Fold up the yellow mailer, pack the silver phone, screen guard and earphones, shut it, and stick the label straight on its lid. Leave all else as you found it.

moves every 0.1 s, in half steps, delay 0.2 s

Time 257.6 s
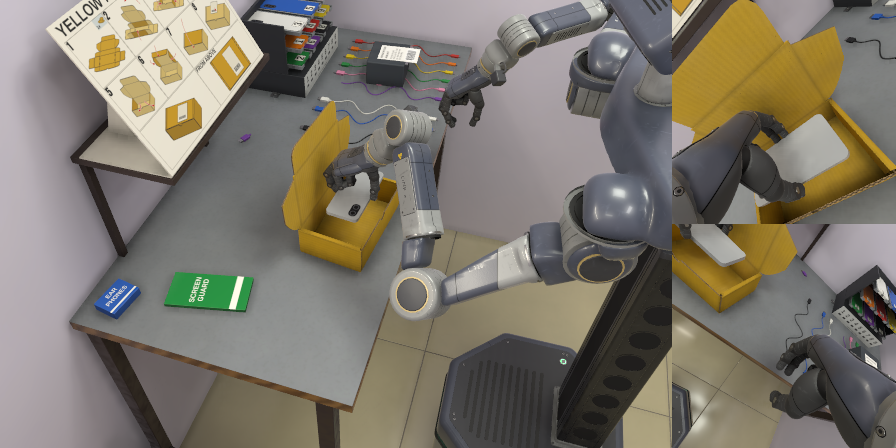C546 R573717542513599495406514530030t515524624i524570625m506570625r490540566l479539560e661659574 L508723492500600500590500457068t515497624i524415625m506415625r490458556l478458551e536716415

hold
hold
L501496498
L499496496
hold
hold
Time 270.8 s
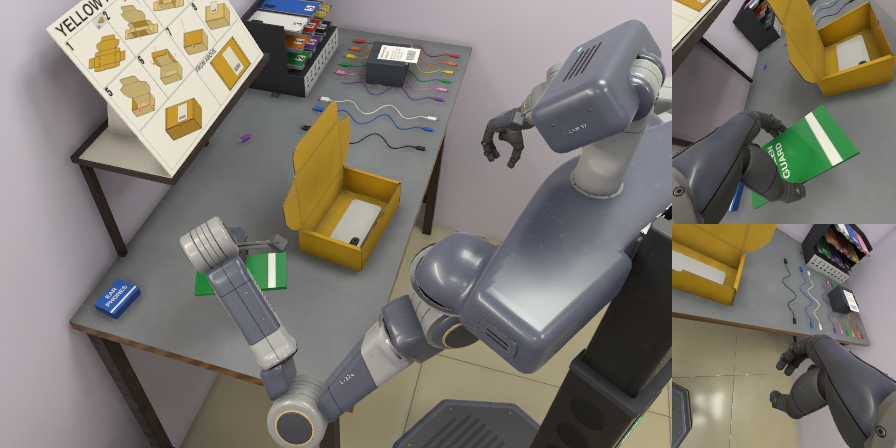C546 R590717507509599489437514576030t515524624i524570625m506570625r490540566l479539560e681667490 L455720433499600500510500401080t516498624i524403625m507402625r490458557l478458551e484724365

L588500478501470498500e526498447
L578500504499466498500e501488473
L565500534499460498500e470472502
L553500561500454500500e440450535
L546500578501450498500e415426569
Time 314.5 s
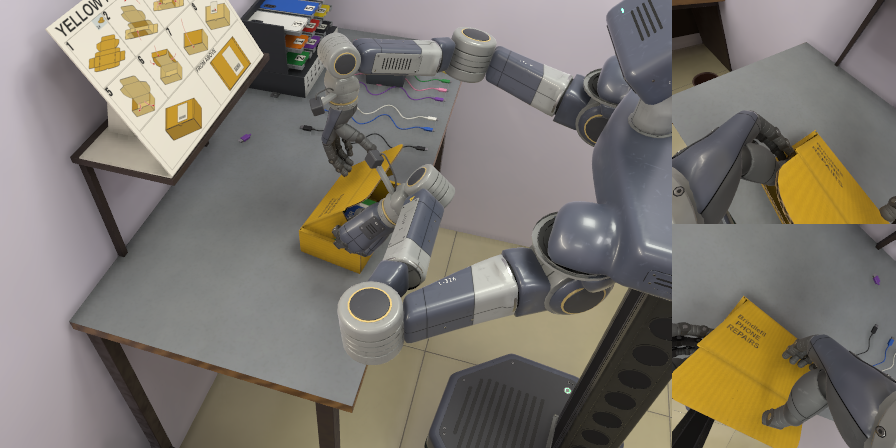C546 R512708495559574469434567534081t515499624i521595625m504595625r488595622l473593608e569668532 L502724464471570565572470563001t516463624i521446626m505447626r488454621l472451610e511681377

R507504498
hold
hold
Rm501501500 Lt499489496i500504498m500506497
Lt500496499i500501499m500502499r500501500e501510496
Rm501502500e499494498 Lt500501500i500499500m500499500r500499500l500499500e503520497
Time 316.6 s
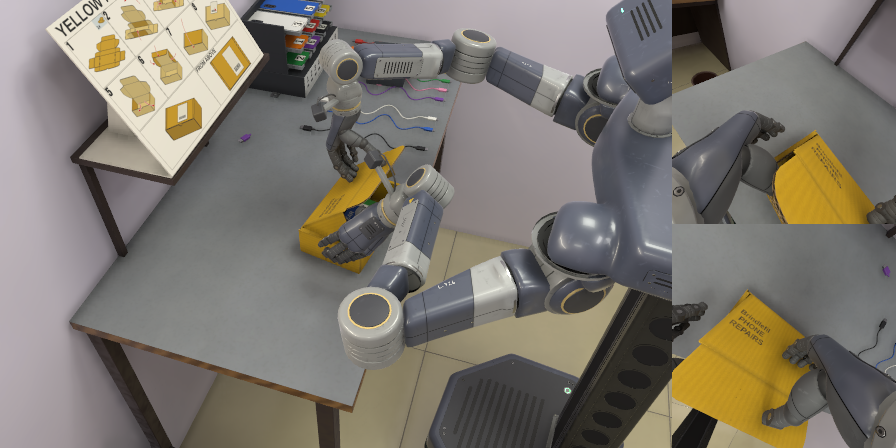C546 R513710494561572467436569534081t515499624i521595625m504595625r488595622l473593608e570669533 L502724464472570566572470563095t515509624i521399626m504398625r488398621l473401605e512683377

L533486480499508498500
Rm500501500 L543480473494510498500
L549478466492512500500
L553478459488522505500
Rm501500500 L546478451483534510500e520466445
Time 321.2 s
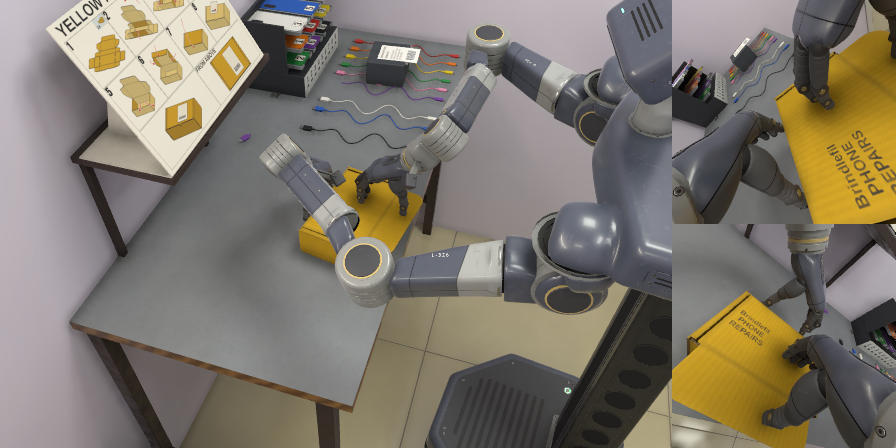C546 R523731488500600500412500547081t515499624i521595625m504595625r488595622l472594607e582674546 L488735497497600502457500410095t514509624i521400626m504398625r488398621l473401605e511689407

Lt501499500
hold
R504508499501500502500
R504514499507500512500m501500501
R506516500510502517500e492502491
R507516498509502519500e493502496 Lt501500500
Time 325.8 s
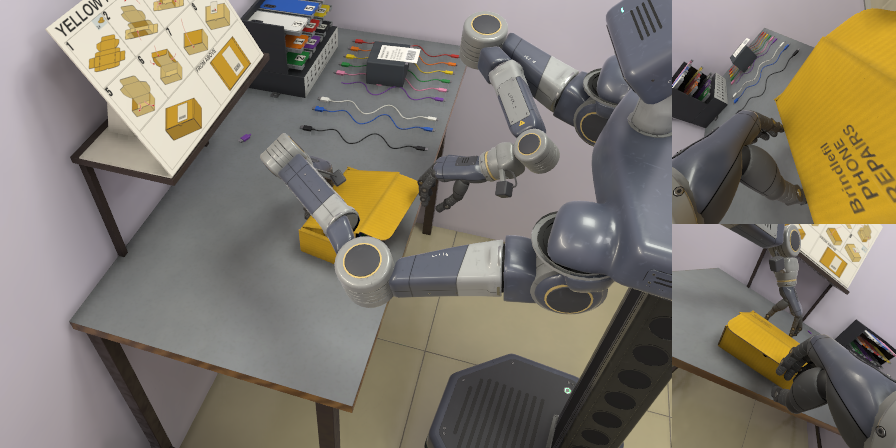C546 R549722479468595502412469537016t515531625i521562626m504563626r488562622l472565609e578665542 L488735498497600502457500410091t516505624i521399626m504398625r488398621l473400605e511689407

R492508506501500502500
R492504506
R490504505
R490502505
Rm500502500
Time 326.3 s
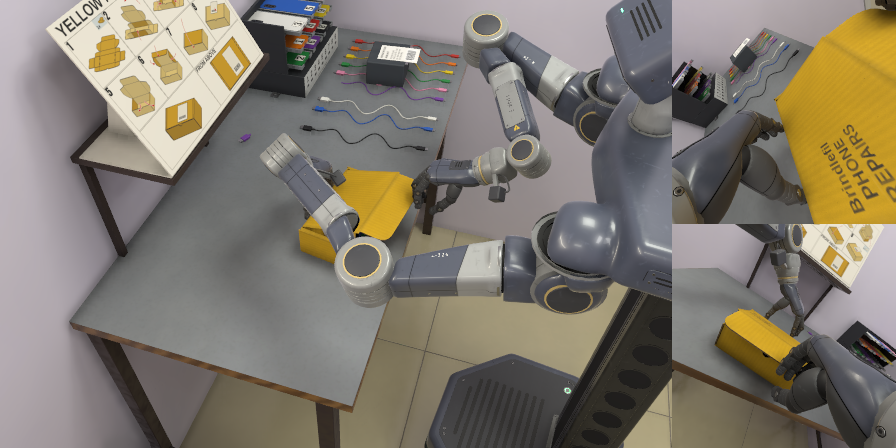C546 R546726481466594503413468537015t515531625i521562626m504561625r488562622l472565609e580666543 L488735498497600502457500410091t516505624i521399626m504398625r488398621l473400604e511689407

R498500501m500503500r500501500
hold
Rm500504501r500502500 Li500498499
Rm500505502r499503500
R495500503 Li500497499
R488500505m500505502 Lt501499500
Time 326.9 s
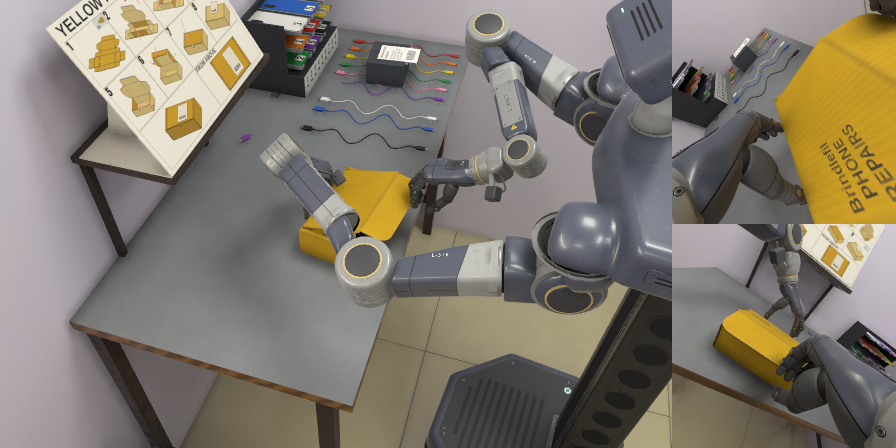C546 R545726481466594503413467537015t515531625i521562626m504560624r488561621l472565609e581666544 L488735498497600502457500410091t516505624i521399626m504398625r488398621l473400604e511689407

R483498508r500503501 Li501495498
R481496509m500506503e516486511 Li502495498
R479494508499500498500r500504502
R478492510498500493500m499507503 Lt503500500i503495498
R476490512496500491500m499508503 Li503494497
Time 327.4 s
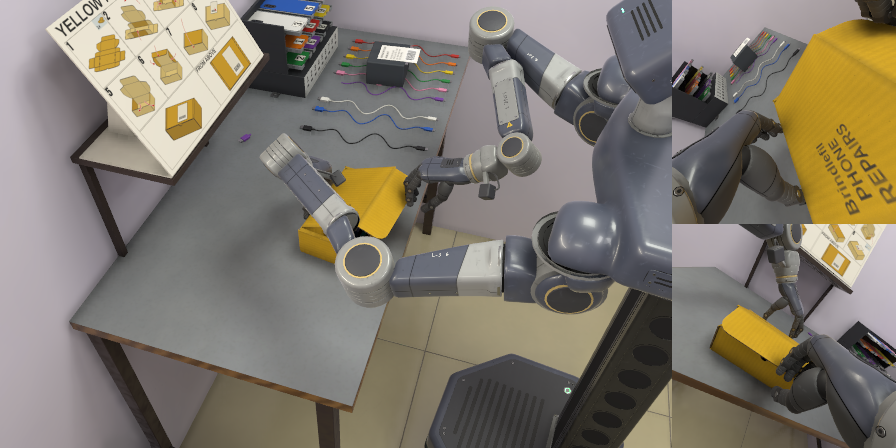C546 R542726483466594503413468537015t515531625i521562626m504560624r487561621l472565609e583664546 L488735498497600502458500409091t514505624i520400626m504398625r488398621l473399604e511689407

R478490510495500490500r500505502 Li503494497
R486492506r500504501 Lt504499500i503493497
R495496503499498498500m500507502 Li504492496
Lt504500500i504491496
Li504490495
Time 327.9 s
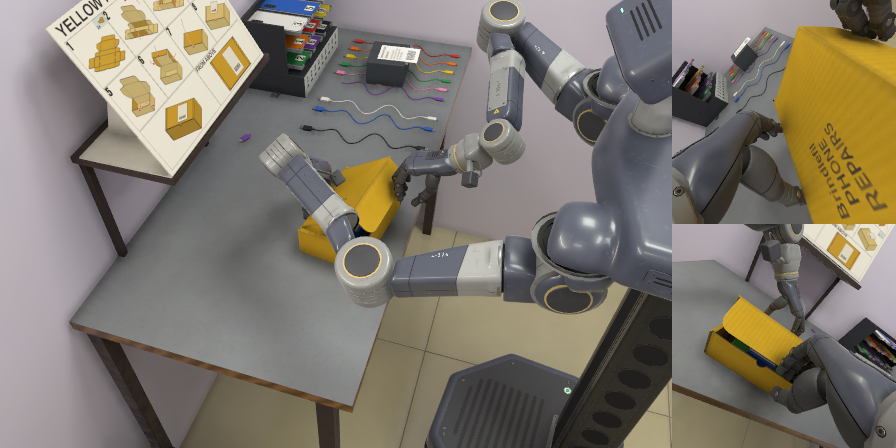C546 R537724485473596500411475538016t515531625i521562626m504562626r487563622l472565609e588662550 L488735498497600502458500409091t515505624i520399626m504398625r488398621l473399604e511689407

Li503490495
R500500500501500502500 L508496500498500501500i503491495
R498504501503500505500r500501500 L510490503483496508500i503492496
R494510505502498507500m500504501 L510482507467492513500i503492496
R492512506504498509500e498504499 L512480508463484514500i503493496
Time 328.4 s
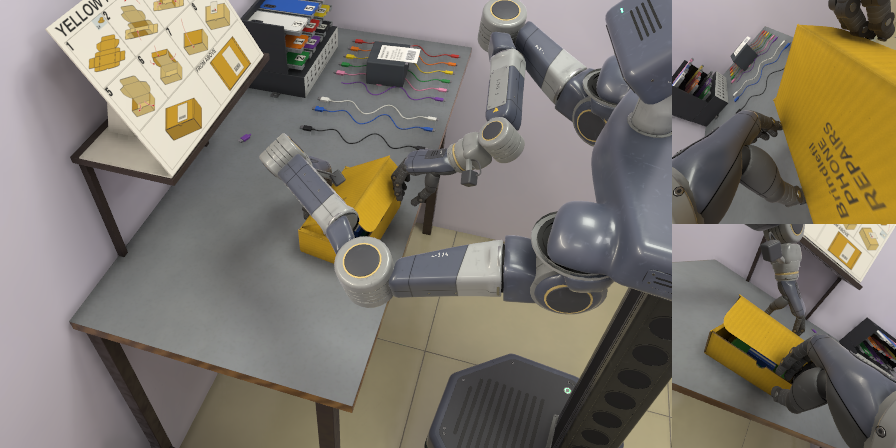C546 R537724486473596500411475537017t515531625i521562626m504563626r488564622l472565609e589662550 L488735498496600501458499409093t515504624i521394624m504398625r488398621l473399604e511689407

R494512507504498509500r500499500 L514482508465478513500t501501500i502494496
R492512506504498507500r500498499 L515484504471472508500t498503500i502495497
R490512505503500505500 L518488503474466505500t497503500i502496497
R490512505501500504500m500503501 L518490503476464503500i501496497e515470540
R490510505501500504500 L518490503480462505500i501497497
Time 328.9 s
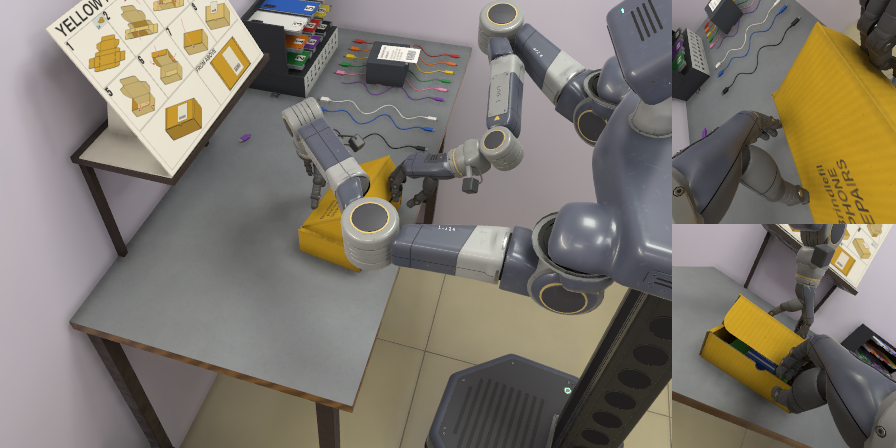C546 R535727487466594502412467535017t515531625i521562626m504563626r488564622l472565609e588663550 L490731498489595470476468409096t518506624i522392623m504398625r488398621l473399604e513678419

R488508505501500504500 L518492503483460501500i501497498
R486508504501500502500 L518496501485458500500
R486506506501500502500m500503501 L516496503490458499500i501501500
R488506505 L514496502492460500500i501505502
R491504502 L508496500494476500500i500507503
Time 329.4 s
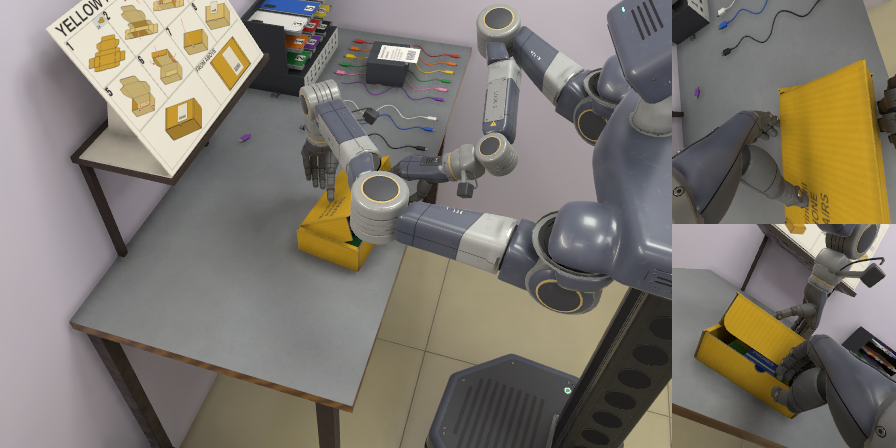C546 R531729489462593504414463535016t515531625i521562626m504563626r488563621l472565609e588666550 L495729498503587451511451414096t515508624i522389621m504398625r488398621l473399604e517672427

R496500501500500500500
Li500509504
R501500498 Li500509504
Rm499503501 L502500494i500511504
R501504498499502502500 L502502494508502500500i500512504
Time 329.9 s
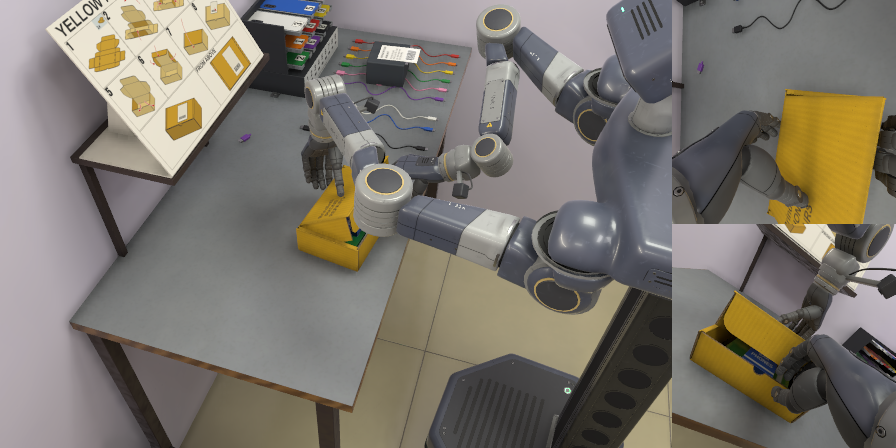C546 R529730490461592504414462534016t515531625i521562626m504562625r488563621l472565609e588666550 L497728499513585449527447420096t515508624i521391622m504398625r488398621l473399604e518672430

R501510498501502504500 L500506492515504504500i501512504e481502459
R501512496503502503500 L500508492519504506500i501511503e479504450
R501510496503504503500 L500508492519504506500i501510503e481510451
R502508499501502504500 L503508490519504506500e482512453
R505508497501500504500m500505501 L505510489521502506500e482512447
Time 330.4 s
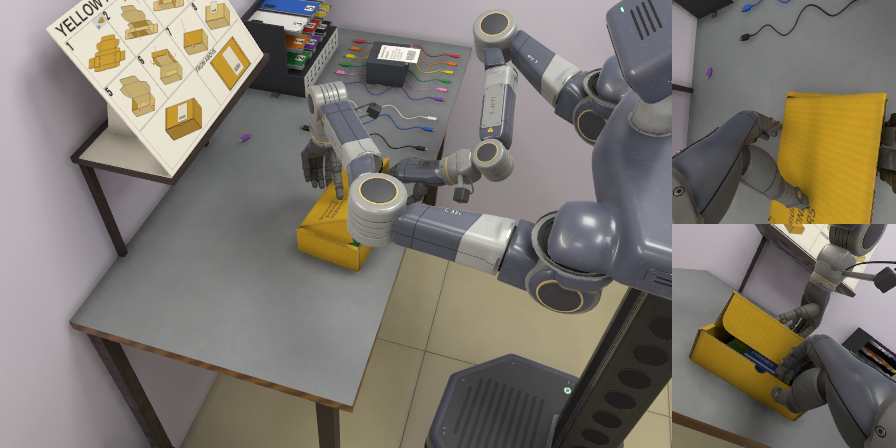C546 R530732490459591505415460535016t515531625i521562626m504561625r488563621l472565609e586669549 L496729499510590457528456415096t515510623i520397625m504398625r488398621l473399604e515672423

R507502496500502500500 L505512489518502503500t500495501i502506501
R509498492499502496500m500506501 L505512489514502502500t500494502
R511496491498500493500 L505512489513502504500t499493502i503504501
R513494491496500493500m500507502 L505510491513504504500t499492502
R517490490495500488500e508482507 L505510491512504501500t499491502i503501500
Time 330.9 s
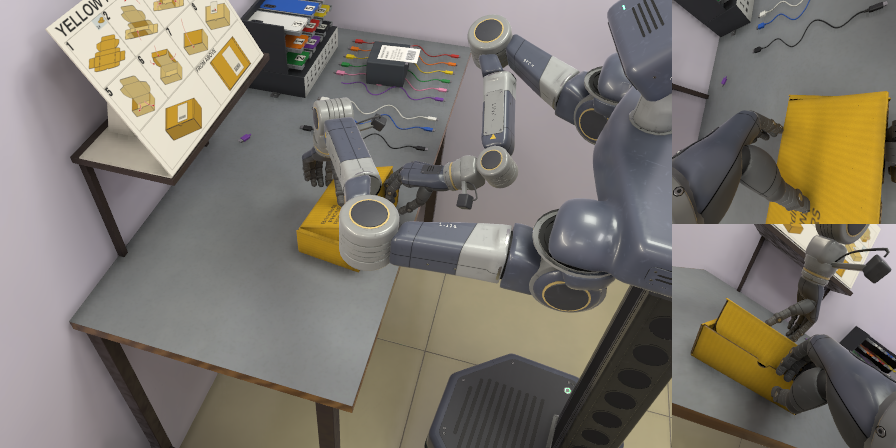C546 R532733489459591506416459536015t515531625i521562626m504560625r488563621l472565609e584671548 L496731499505595470529470409096t516513623i520401626m504398625r488398621l473399604e511674413

R520486487494500484500e508476507 L505510491512502503500t500492502i502500500
R520482487493500481500m500499500e512476508 L504510493512502503500i502499499
R522482488491500481500m500496499 L504510493510502503500t500494501i501498499
R517484490491500481500 L504510493510502503500i501497498
R512484493493500481500m500497499 L504510493512502503500i501496498
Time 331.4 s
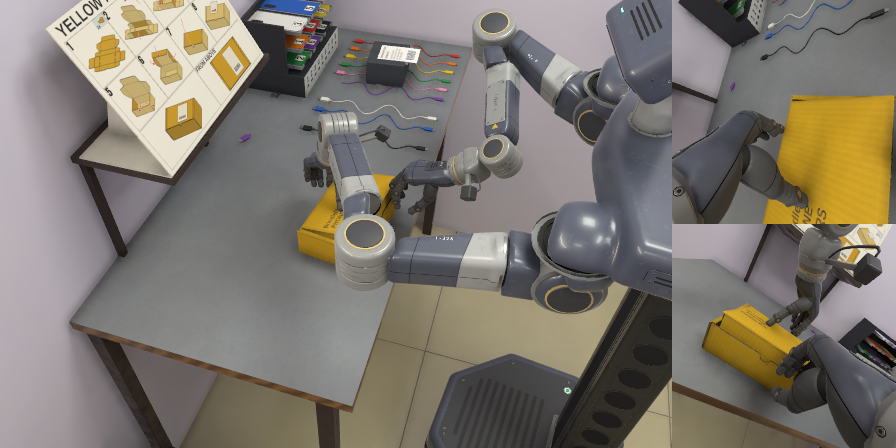C546 R536730486470595502412472538018t515531625i521562626m504567627r488563621l472565609e586667549 L496732498502598481530481406093t515508624i522402627m504398625r488398621l473399604e510676405

R508484494493500481500 L504510495512502503500t500496500i501495497e498512479
R506486495492500483500 L504510495512502503500i501493497e498510477
R505486497492500483500 L504510495512504503500i501494497e498510477
R505486497492500483500 L501508496510502503500t500497501i500497499e500514479
R502490499495500488500 Li499502501
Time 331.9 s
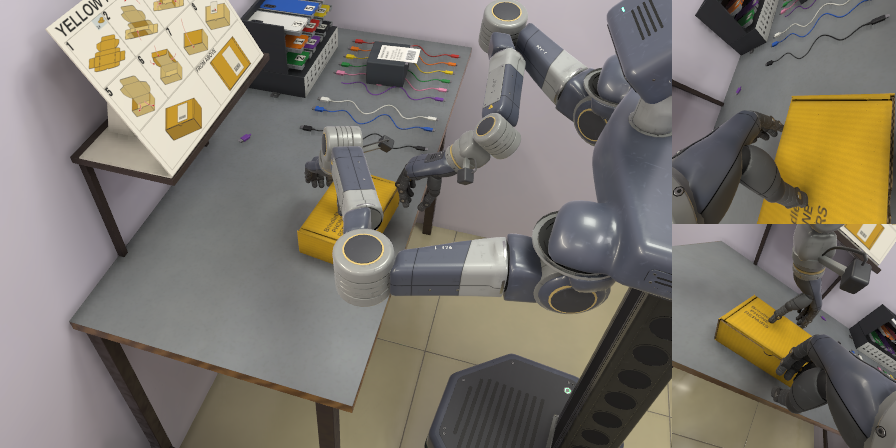C546 R540727484487599494408491539016t515531625i521562626m504563626r488563621l472565609e590663551 L497733498500599490530491405094t515507623i522398625m504398625r488398621l473399604e509678400

Li499503502
L501508498503502503500
hold
hold
L499508496502500501500i500501500
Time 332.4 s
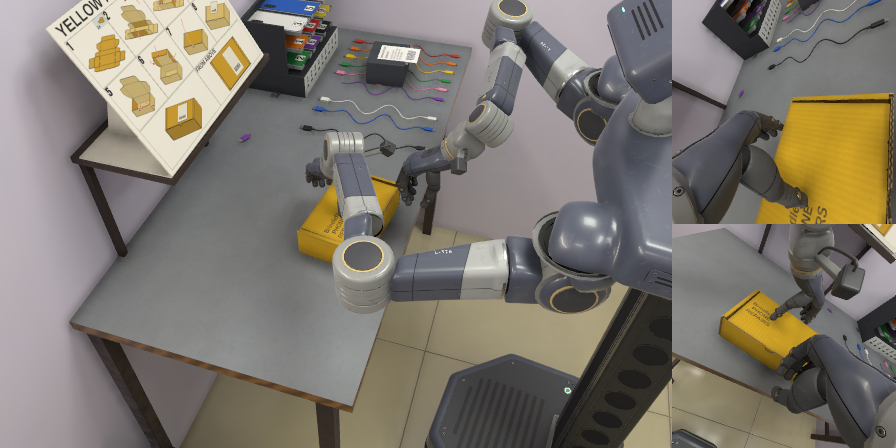C546 R541725484496599490408500539016t515531625i521562626m504563626r488563621l472565609e592662552 L497734498498600494529494405096t515508624i521396625m504398625r488398621l473399604e509679398

hold
R501500498 Lt501496501
R501500496
hold
hold
hold
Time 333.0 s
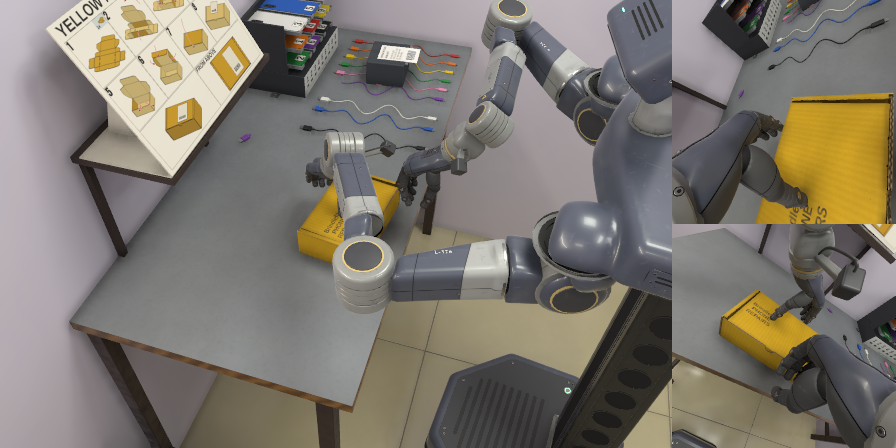C546 R541725483496599490408500539016t515531625i521562626m504563626r488563621l472565609e592662552 L497734498498600493530494405095t515508624i521397625m504398625r488398621l473399604e509679398

R502480501 L497486497t501491502i500507500m500505500r500506500l500504502
R501462504e517478507 L495466496t500492501
R505462520503498503500e533476514 L493454494504502501500i499500500m500505500r500506500l500504502
R506468535505496506500e550482521 L498452487502506501500i500496500m500505500r500505500l500503501
R510476553507496506500e566502532 L497458468500512500500t500502500i500502500m500501500
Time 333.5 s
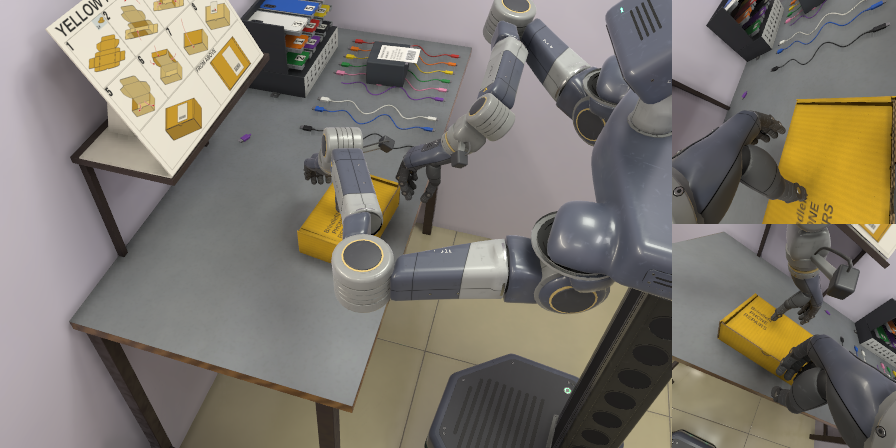C546 R541720485496599491408500539016t515531625i521562626m504563626r488563621l472565609e593660552 L496729497498600494529495405082t515500625i521404625m504402625r488403621l473403606e509678397

R511484570508494507500e582534540 L493466446498518499500t500496501i500509501m500501500
R511488576508494507500e593538538 L492474429499524498500t500498500i500503500m500502500
R511488578508494507500e600520527 L492476421497526497500t500500499m500501500
R509488578508494507500e599512516 L494476415497526497500t500496500i500501500m500502500
R511488578510494507500e597514510 L492476414497528497500t500501500i500501500
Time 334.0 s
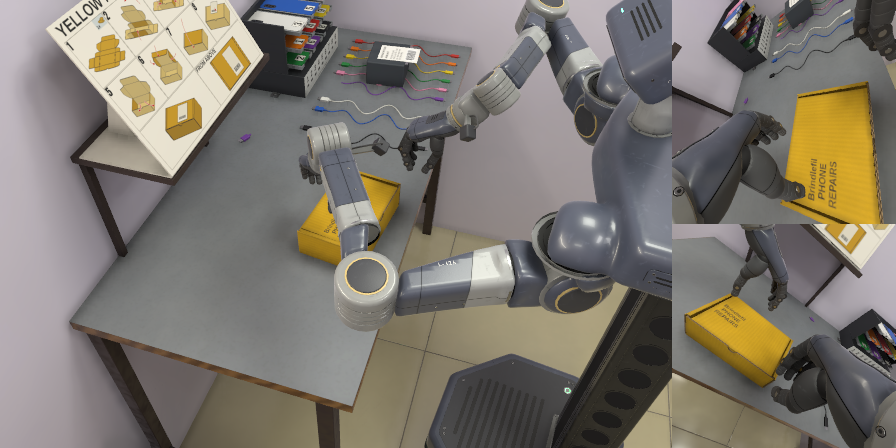C546 R543715502490599497406492534016t515531625i521562626m504563626r488563621l472565609e613663561 L494720484498600494514494401077t515498625i521406626m504406625r488407621l473406607e509676387

R511488578510496509500e595514503 L491478416497528497500t500494500i500504500m500503500
R510488574508496509500 L493478423497526497500t500502500i500502500m500501500
R507494546505496504500 L497486451t500498500i500501500m500501500
L499496483499504498500t500504500m500499500l500502501
hold
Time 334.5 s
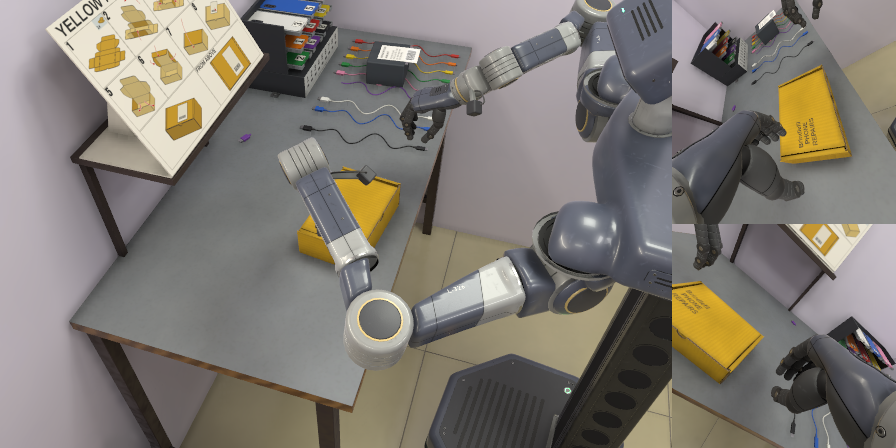C546 R545711524483598505406483529016t515531625i521562626m504563626r488563621l472565609e640666563 L492714462498600492489492401073t515496625i521408626m504408625r488407621l473406607e513677371

L500500500
R502498499 Ll500499500
Rt500496501i500506501m500496497r500499500 L502498499499500502500
Rt499483502i498520502m501485485r501489493l502495498
Rt499468501i496531501m502480467r502476473l506481487
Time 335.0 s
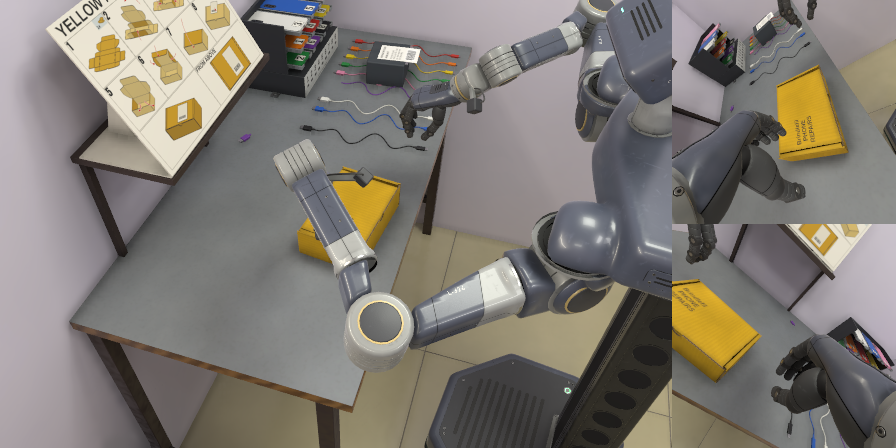C546 R545711524483598505406483528016t515531625i521562626m504562625r488563621l472565609e642667562 L491714462499600491488491401076t515499625i521408626m504407625r488407621l472407608e513678371

Rt500464498i495536497m502488460r502479457l508473468
Rt501474497m501496466r502489459l505481458
Rt501485497r500499475l501494468
Rm500500492r500501490
Rl500500496
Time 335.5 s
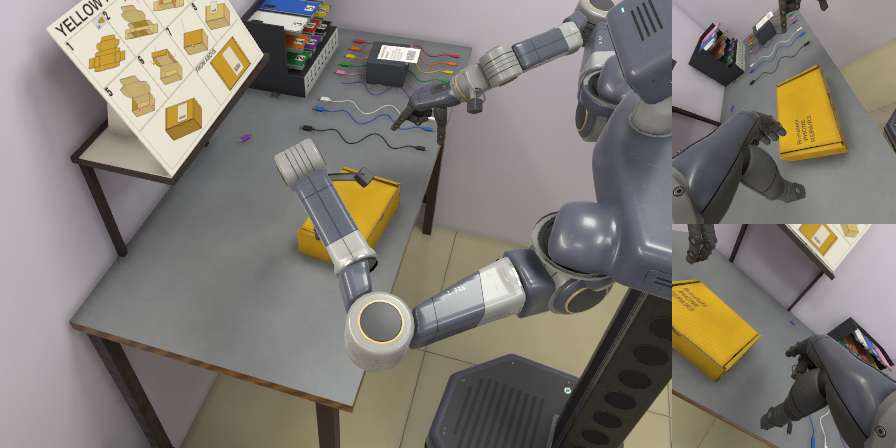C546 R545711524483598505406483528067t515492624i516604624m506544579r490539575l479538571e642667562 L491714462499600491488491401076t515499625i521408626m504407625r488407621l472406607e513678371

Rr500500498l500500498 B500499500
Rr500500498l500500498 B497492500
B493478500
Rl500500498 B489464500
Rr500501499 B486453499
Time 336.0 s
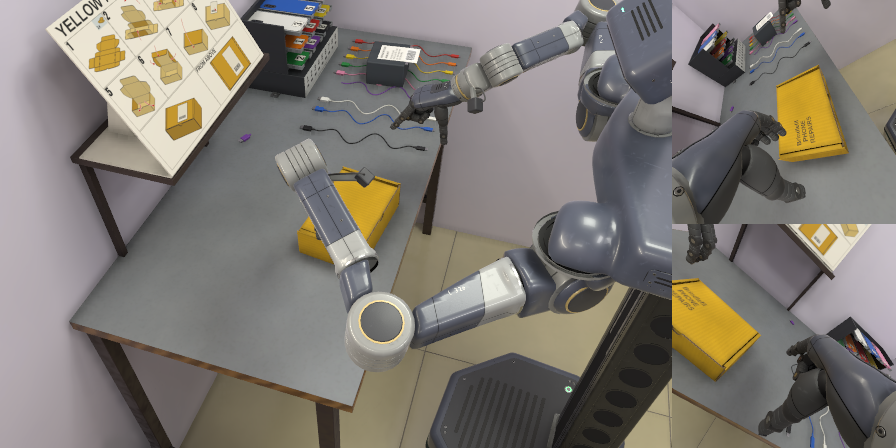C546 R546711525484599505406483528071t515488623i516605624m506544574r490539568l479539562e643667563 L492714463499600491488491401076t515499625i521408626m504407625r488407621l472406607e514678372

B484448499
Rr500501499 B484449500
B486455500
B489466500
B493480500
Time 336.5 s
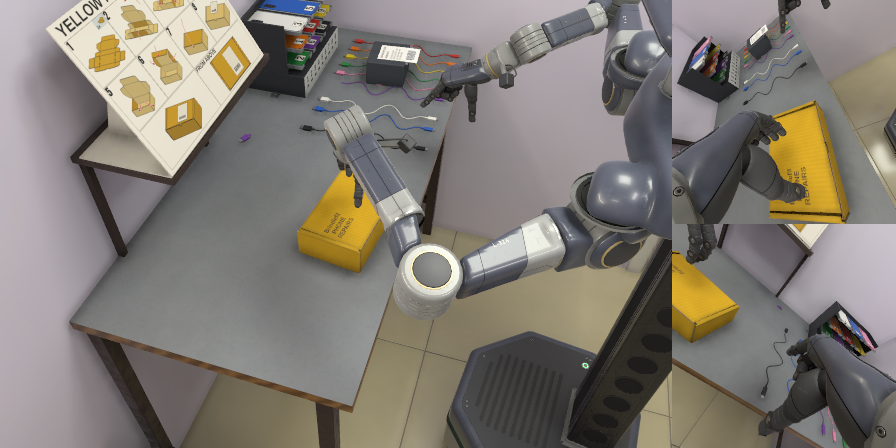C546 R566712547483598505406482528071t515488623i516605624m506544574r490540567l478539560e661667582 L513713485498600491488491401076t515499625i521408626m504407625r488407621l472406607e531677391

hold
hold
hold
hold
hold
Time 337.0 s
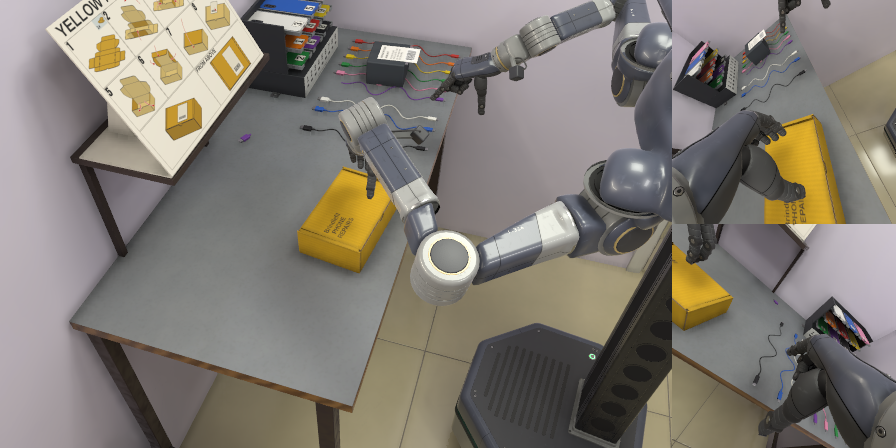C546 R571711551483598505406483528071t515488623i516605624m506544574r490540566l478539560e667666590 L517714489499600491488491401076t515499625i521408626m504407625r488407621l472406607e539678398

hold
hold
hold
hold
hold
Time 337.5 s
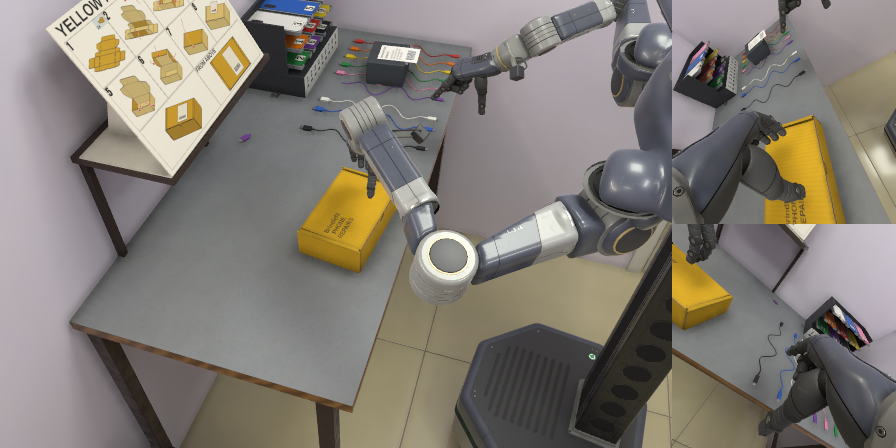C546 R571711552483598505406483528071t515488623i516605624m506544574r490540566l478539560e668667590 L517713489499600491488491401076t515499625i521408626m504407625r488407621l472406607e539678398

R501498540501500504500t500511501i500494501 L491500489500504500500
R501498582502500507500t500516501i500489501 L478500481500506500500
R501498596502500509500t500515501i500488501e563524485 L475500480498508501500
R500496594502498509500t500512500i500487500e554516485 L475502478498508501500
R500498594504498509500t499513500i499487500e544518486 L473502478498508499500
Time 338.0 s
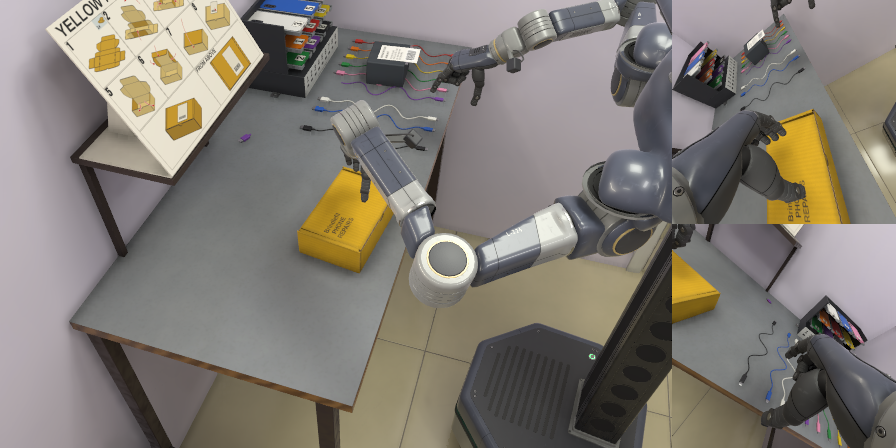C546 R571711563480598506406479528055t515500624i516596625m506544574r490540566l478539560e675670589 L514714487498600491485491402076t515499625i521408626m504407625r488407621l472406607e539678398

R498498593504500509500t499514500i499487500 L472502475498508499500
R498496593504500507500t500512500i500487500 L473500478499508502500
R500498592502500507500t500499500i500499500l501500499 L473502478499508502500
R500498592502498509500t501503500i501495500m500500499r500500499 L473502478498508501500
R500496594504498509500t501500500i500497500m500500501e498526499 L475502478498508499500
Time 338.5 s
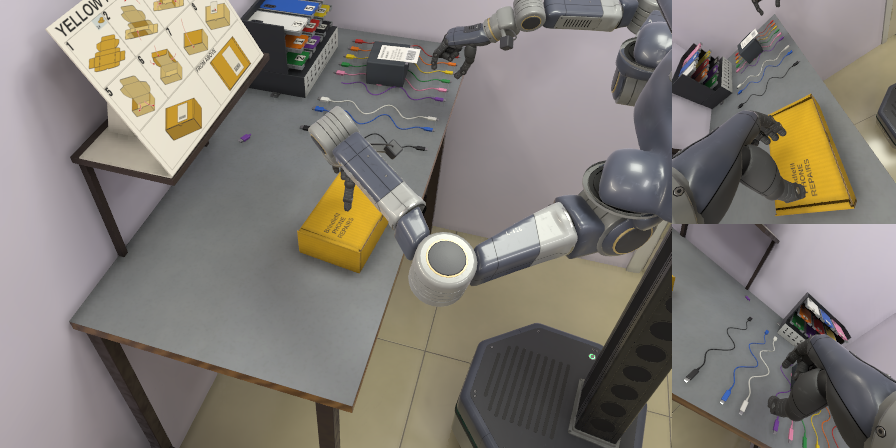C546 R570711589473596508408472526027t515518625i515577625m506544574r490540566l478539560e686675585 L506714481497599490478489403076t515499625i521408626m504407625r488407621l472406607e539679399

R500496594504500509500t500503500i500495500m500500501e489524503 L475502478498508499500
R498498591504500509500i500499500e482530505 L473502478498508501500
R498498591504500507500t500507499i500494499m500500499e477534506 L473500478498508501500
R498496591504500507500t500503500i500498500e469536508 L473500478499508502500
R498498591504498509500t500504499i500496499e464534508 L474502476500508500500
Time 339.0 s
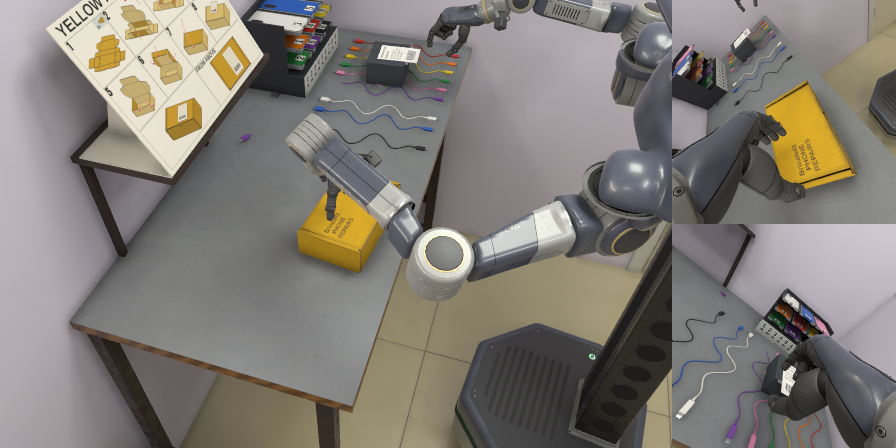C546 R569710616465593509410464525025t515519625i515574625m506544575r490540566l479539559e686683585 L498715475496599488470487405076t515499625i521408626m504407625r488407621l472406607e538678401

R500498585504498509500t500499500i500501500 L475502478498508499500
R502498551m500500501 L487500486
R502498515
L501498496
hold
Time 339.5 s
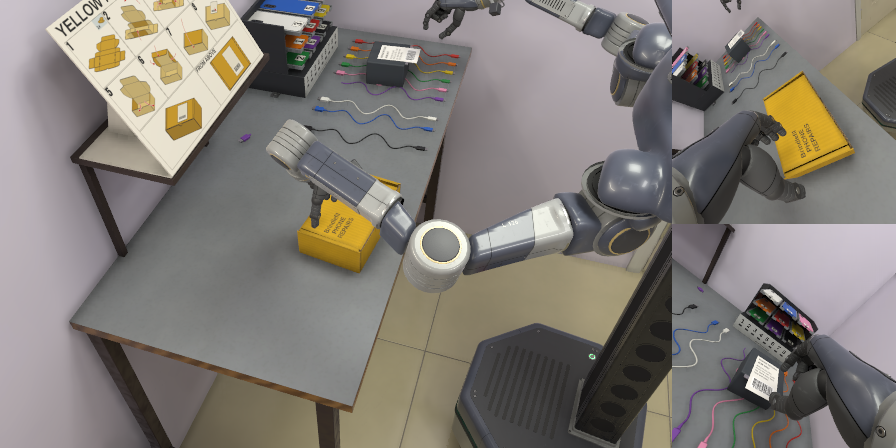C546 R568710636459591510412458523020t515522624i516572625m506543574r490540566l479539559e677691587 L492716471495599487464486408076t515499625i521408626m504407625r488407621l472406607e537677404

R501498496
R501502498501500502500
R504518499504500514500 L502500499
R508536502507500525500
R509544505508498531500
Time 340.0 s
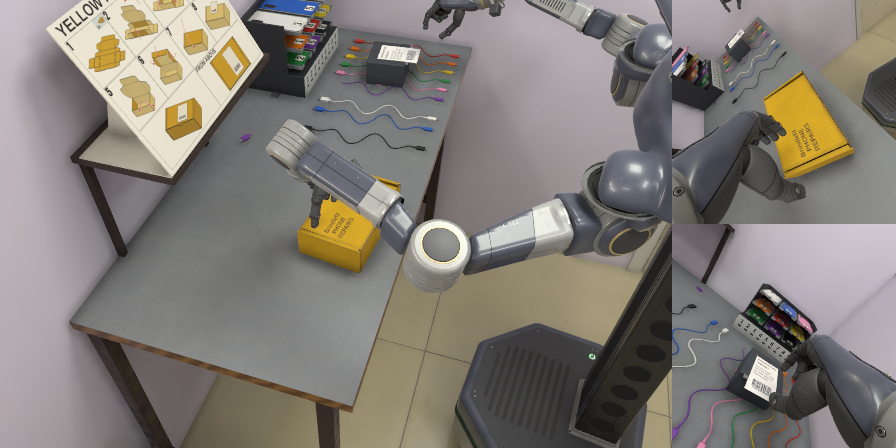C546 R568711636457590511413456523021t515522624i516572625m506543574r490540566l479539559e677691587 L492716470495599487465486408076t515499625i521408626m504407625r488407621l472406607e537677404

R507544504508498531500
R505544504508500531500
R503546503509500532500e473586450
R497546503508500529500
R493542504507500525500
